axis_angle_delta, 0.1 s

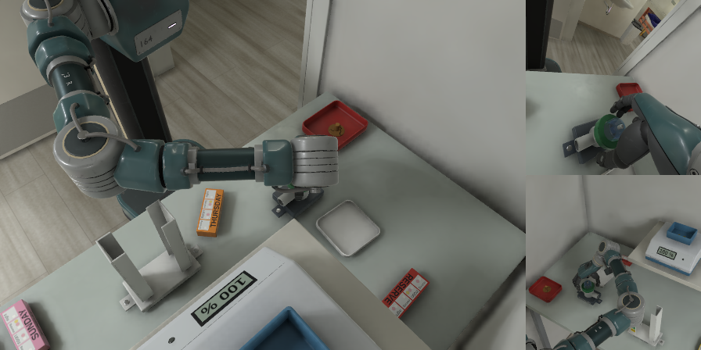R 551 -20 79, 0 1 -100, -57 82 1, 71, tips 15 3 124, 24 90 125, 6 90 126, -10 40 66, -21 39 59. Camera 800 -410 738, -38 43 -82, 75 66 -1

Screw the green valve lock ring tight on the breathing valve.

position: 0.0 0.1 0.0; rotation: -0.06 -0.04 1.00 4.6; gripper: 7.2; thumb: -0.1 0.0 0.0; index: 0.0 0.0 0.0; middle: 0.0 0.1 0.0; ring: 0.0 0.0 0.0; little: 0.0 0.0 0.0
